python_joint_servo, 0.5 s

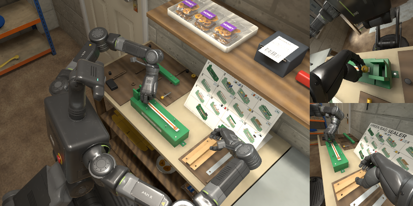R joints 107 66 -83 78 139 -78 -30, 521 -304 950, -28 44 -86, 64 75 17, 35, tips 15 22 124, 21 72 125, 4 72 125, -12 73 122, -28 74 109. L joints 115 37 -94 98 134 -82 -79, 425 87 887, 4 1 -100, 74 68 3, 2, tips 5 -42 120, 23 -62 126, 6 -56 123, -10 -43 56, -22 -42 51. Torso joints 152. Base. Camera -13 -746 2000, 32 55 -77, 86 -51 0
right.servo_j([1.872, 1.147, -1.451, 1.356, 2.430, -1.368, -0.521])
right.gripper.move(0.035)
right.move_thumb(0.015, 0.022, 0.124)
right.move_index(0.021, 0.072, 0.125)
right.move_middle(0.004, 0.072, 0.125)
right.move_ring(-0.012, 0.073, 0.122)
right.move_little(-0.028, 0.074, 0.109)
left.servo_j([1.999, 0.646, -1.648, 1.717, 2.343, -1.438, -1.373])
left.gripper.move(0.002)
left.move_thumb(0.005, -0.042, 0.120)
left.move_index(0.023, -0.062, 0.126)
left.move_middle(0.006, -0.056, 0.123)
left.move_ring(-0.010, -0.043, 0.056)
left.move_little(-0.022, -0.042, 0.051)
torso.move(0.152)
base.move(0.000, 0.000, 0.000)

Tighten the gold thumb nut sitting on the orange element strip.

right.servo_j([1.874, 1.138, -1.452, 1.350, 2.427, -1.369, -0.518])
left.servo_j([1.986, 0.414, -1.644, 1.567, 2.296, -1.886, -2.039])
left.gripper.move(0.015)
left.move_thumb(0.015, -0.029, 0.123)
left.move_index(0.024, -0.065, 0.125)
left.move_middle(0.006, -0.066, 0.125)
left.move_ring(-0.010, -0.041, 0.062)
left.move_little(-0.021, -0.039, 0.055)
base.move(0.000, 0.000, 0.001)
